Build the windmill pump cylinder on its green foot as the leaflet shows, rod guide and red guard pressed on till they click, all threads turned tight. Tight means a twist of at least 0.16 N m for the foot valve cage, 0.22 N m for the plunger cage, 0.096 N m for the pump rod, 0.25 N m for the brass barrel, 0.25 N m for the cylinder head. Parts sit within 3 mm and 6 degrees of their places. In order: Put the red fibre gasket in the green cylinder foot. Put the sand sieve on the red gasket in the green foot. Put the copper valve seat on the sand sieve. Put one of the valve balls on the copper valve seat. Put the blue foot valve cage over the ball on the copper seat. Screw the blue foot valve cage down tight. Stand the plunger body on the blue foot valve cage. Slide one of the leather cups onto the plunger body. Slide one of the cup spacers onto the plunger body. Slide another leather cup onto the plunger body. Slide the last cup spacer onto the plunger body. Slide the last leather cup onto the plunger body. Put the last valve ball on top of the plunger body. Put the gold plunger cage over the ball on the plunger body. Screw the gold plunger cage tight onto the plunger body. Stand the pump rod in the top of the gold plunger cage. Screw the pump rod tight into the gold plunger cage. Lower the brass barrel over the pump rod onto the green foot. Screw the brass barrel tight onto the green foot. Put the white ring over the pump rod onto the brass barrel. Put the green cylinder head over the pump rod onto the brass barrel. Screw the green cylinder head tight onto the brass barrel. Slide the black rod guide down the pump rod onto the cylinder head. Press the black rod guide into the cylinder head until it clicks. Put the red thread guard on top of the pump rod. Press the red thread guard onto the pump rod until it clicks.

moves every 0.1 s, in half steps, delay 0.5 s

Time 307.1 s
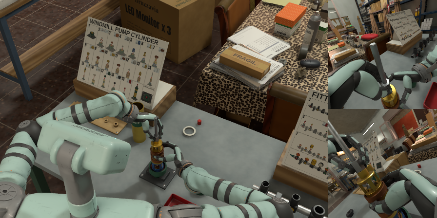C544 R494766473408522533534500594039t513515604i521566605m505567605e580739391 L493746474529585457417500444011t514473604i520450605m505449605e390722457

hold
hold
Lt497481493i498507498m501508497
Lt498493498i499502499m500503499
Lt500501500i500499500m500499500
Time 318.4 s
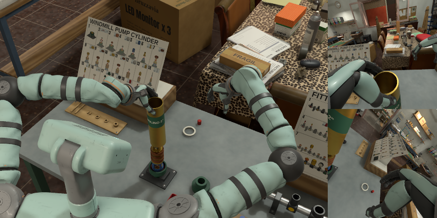C544 R547722489500600500444500583060t513503604i520576605m505575605e579694401 L492707473556582497494500400050t511492604i519430605m504430605e391669447

Le530612528
Le543610517
Le554610508
Le562606497
Le574604484
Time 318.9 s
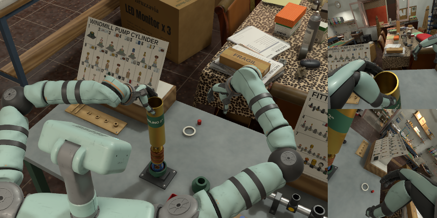C544 R547722489500600500444500583060t513503604i520576605m505575605e579695402 L492707474556583496494500400050t511492604i519430605m504429605e392683454

Lt505471494m501515496e583594470
Le575574468
hold
hold
hold
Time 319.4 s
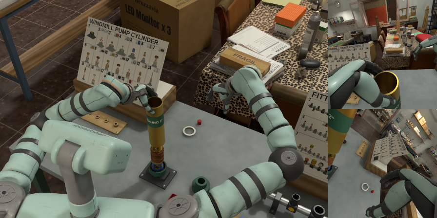C544 R547722489500600500444500583060t513503604i520576605m505575605e579694401 L492707474556582496494500400050t511492604i519430605m504429605e404713457

hold
L498516496500500502500e488506503
L500540496500500504500e469508508
L498538496500500504500e465500509
L496524496500502504500e471494508
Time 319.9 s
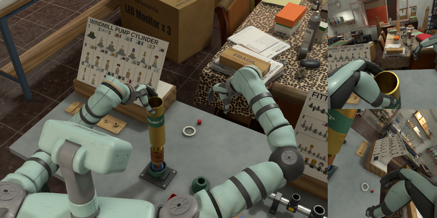C544 R547722489500600500444500583060t513503604i520576605m505575605e579694401 L492707474557582497494500400050t512492604i520430605m505430605e417728452

L496512496e479492506
L496502496e486492505
L494500498e492498501
L496502498500500500500e496504500
Le500504500
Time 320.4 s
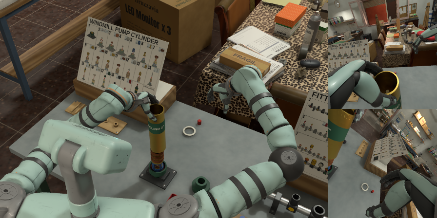C544 R547722489500600500444500583060t513503604i520576605m505575605e579694401 L493716474554584496494500400050t512492604i520430605m505430605e412729453

hold
hold
hold
L496494498
L496488498
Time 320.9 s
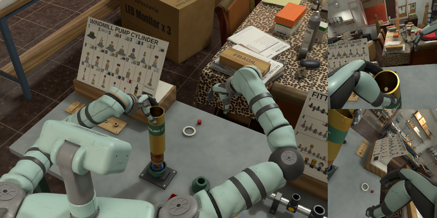C544 R547722488500600500444500583060t513503604i520576605m505575605e579694401 L493717473554584496494500400050t514492605i520430605m506430605e409727454

L496484498
L496482496
hold
hold
hold
hold
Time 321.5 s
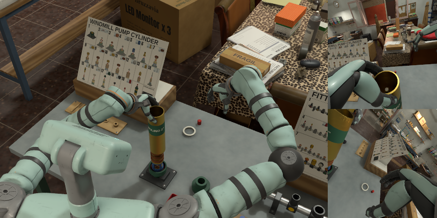C544 R547722489500600500444500583060t513503604i520576605m505575605e579694401 L492717474553584496494500400050t514492605i520430605m505430605e409727455

L496492498
hold
L494492498t502471494
L494492500
L494494500
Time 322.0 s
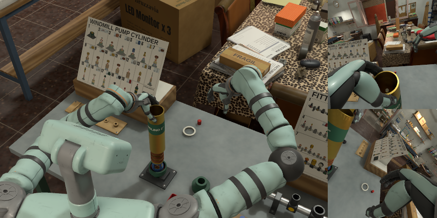C544 R547722488500600500444500583060t513503604i520576605m505575605e579694401 L493716473553584496494500400050t513492605i520430605m505430605e409726455

L494496498
L494498498
L494500498
L496498496
hold
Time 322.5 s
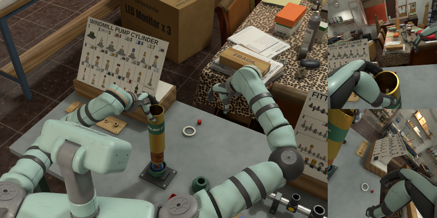C544 R547722489500600500444500583060t513503604i520576605m505575605e579694401 L492716474553584496494499400050t512492604i520430605m505430605e409726455

hold
hold
L496490498
L496486498
L496484496
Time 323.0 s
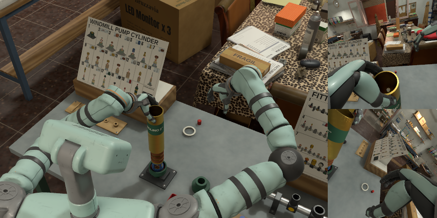C544 R547722489500600500444500583060t513503604i520576605m505575605e579694401 L492717474554584496494499400050t512492604i520430605m505430605e409727455

L494484496
hold
hold
Lt505471494
hold
hold
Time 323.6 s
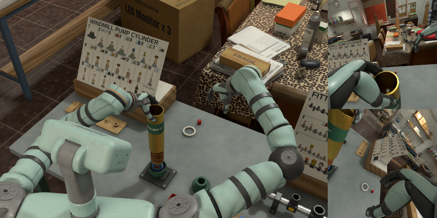C544 R547722489500600500444500583060t513503604i520576605m505575605e579694401 L492716474553584496494499400050t512492604i520430605m505430605e409726455

L498494496
L500498494
L500500494
L496500496
L494500496
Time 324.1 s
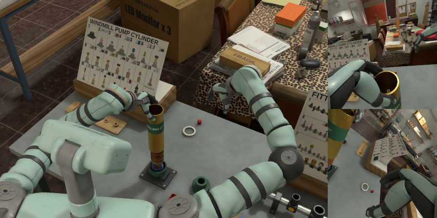C544 R547722489500600500444500583060t513503604i520576605m505575605e579694401 L492715474553584496494499400050t513492605i520430605m505430605e409725455

L496500496
hold
hold
hold
L496492498
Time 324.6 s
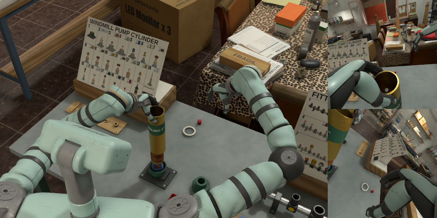C544 R547722489500600500444500583060t513503604i520576605m505575605e579694401 L493717474554584496494500400050t513492605i520430605m505430605e409726455

L496488498t501471494
L496484498
L496484496
L494486496
hold
hold
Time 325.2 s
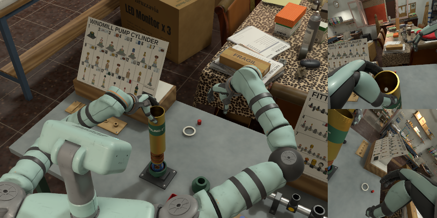C544 R547722489500600500444500583060t513503604i520576605m505575605e579694401 L493717474553584496493500400050t514492605i520430605m505430605e409727455

hold
hold
hold
L492492497
L490494499
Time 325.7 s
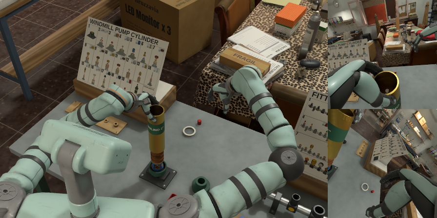C544 R547722489500600500444500583060t513503604i520576605m505575605e579694401 L493716474553584496494499400050t512492604i520430605m505430605e409725455

L492496499
L494498498
L496500496
L496498496t505471494
L496496496
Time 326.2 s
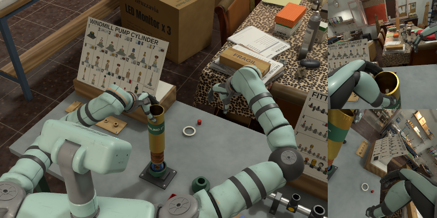C544 R547722489500600500444500583060t513503604i520576605m505575605e579694401 L493716474553584496494499400050t512492604i520430605m505430605e409725455

hold
hold
L496516498
L496540498
L498562496t500471494
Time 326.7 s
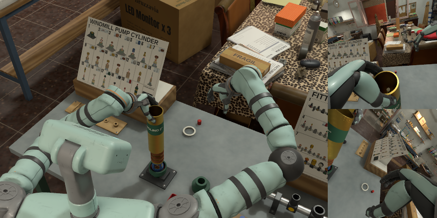C544 R547722489500600500444500583060t513503604i520576605m505575605e579694401 L492717474554584496494500400050t512492604i520430605m505430605e408726455

L504578498
L506582498
L500564498
L494544496
L492530495t502473494i500510499
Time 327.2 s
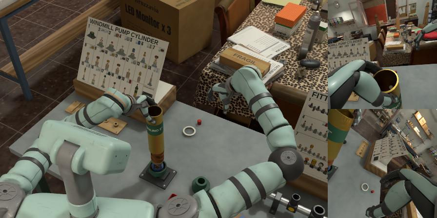C544 R547722488500600500444500583060t513503604i520576605m505575605e579694401 L491720474554584497494500400049t517492604i520430605m506430604e407729454

L492520495
L494512498
hold
L498496500t503474495
hold
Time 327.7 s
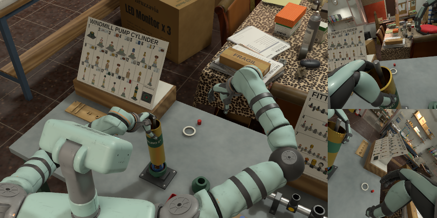C544 R548722489500600500444500583060t513503604i520576605m505575605e579694401 L492740474553584496493499400047t514490604i519433605m505429605e404743450

hold
L498492496502498502500
L502494494502498506500
L506494494501500508500t503474495i498510499
L506494494501500508500e511480507
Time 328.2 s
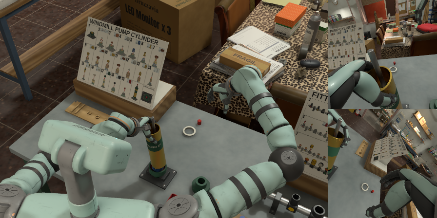C544 R547722489500600500444500583060t513503604i520576605m505575605e579694401 L492744474553584496494499400047t515490604i520433605m505429605e403746449

L504494494501500508500e505474510
L504494496502500506500e505474510
L502496496e504486506
L498500496
L496502496t504474495
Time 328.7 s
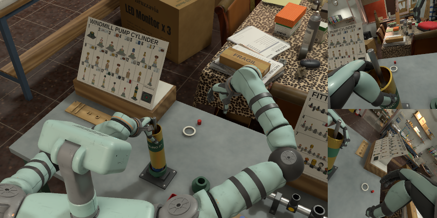C544 R547722489500600500444500583060t513503604i520576605m505575605e579694401 L493744474550587497494500400046t515490604i520433605m505429605e405744449

L496502496
hold
hold
hold
L496498498
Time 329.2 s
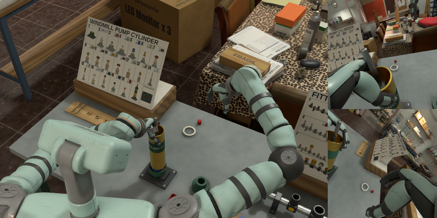C544 R547722489500600500444500583060t513503604i520576605m505575605e579694401 L495746473546589498494500400046t516490605i519433605m505429605e406740451

L496504498
L496506496
L496502496
L496498496
Lt501475494i499512498
hold
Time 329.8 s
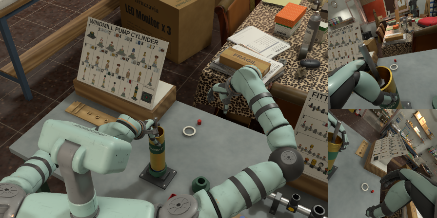C544 R547722489500600500444500583060t513503604i520576605m505575605e579694401 L495747473546589498494501400046t517490605i519433605m505429605e405741450

hold
L496494496500534500500
L496494496500566500500
L494494496500576500500
L494494496500578500500
L494494498500578498500
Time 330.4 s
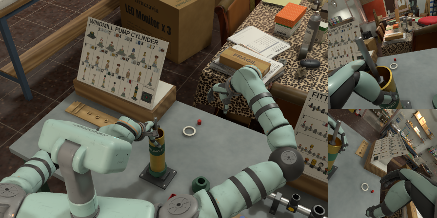C544 R547722489500600500444500583060t513503604i520576605m505575605e579694401 L495750474546589498494500400046t518489605i519432605m505429605e405743450

L494494498500578498500e514494501
L494494498500578498500
L496494498498574498500t499476495
L496494498500546498500
hold
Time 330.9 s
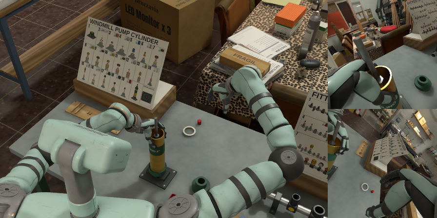C544 R547722489500600500444500583060t513503604i520576605m505575605e579694401 L494750473535589471437500422046t518488605i519432605m505428605e397741451

L494492498500502500500
hold
L496494498t499477495
L496498498t499482497i500509499m500512498
Lt500494500i500503500m500504500
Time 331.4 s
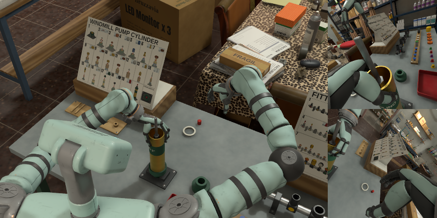C544 R547722489500600500444500583060t513503604i520576605m505575605e579694401 L493750472515589457405501470046t518489605i519432605m505429605e404737452

Lt500501500i500499500m500499500
Lt500501500i500499500m500499500
Lt500501500i500498500m500498500
Lt500502500i500498500m500498500
Lt499507500i499495500m500495500
Lt497512500i500488500m500490500
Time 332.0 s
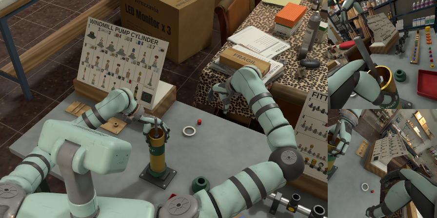C544 R547722488500600500444500583060t513503604i520576605m505575605e579694401 L493750472514589457405501470047t518490605i520431605m505428605e404737452

Lt496510500i500487500
Li501490499m500496499
L500494496498498500500i500499500m500501500
L522478496486494497500t499500500
L538464499479490492500i500504500
L515472513484488495500t499498500
L488488529494490500500t500492502
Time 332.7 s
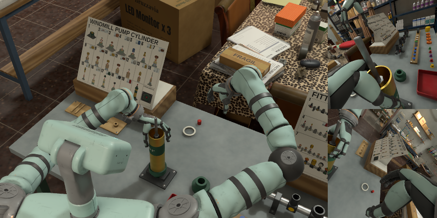C544 R547722488500600500444500583060t513503604i520576605m505575605e579694401 L493750472514589456405501470071t515501605i520418605m505418605e404737452

L484496545500490500500t499491502
L486498545500488500500t498491501
L457498515500488500500
L432498477500488500500t499490502
L461496457500488500500t500498501
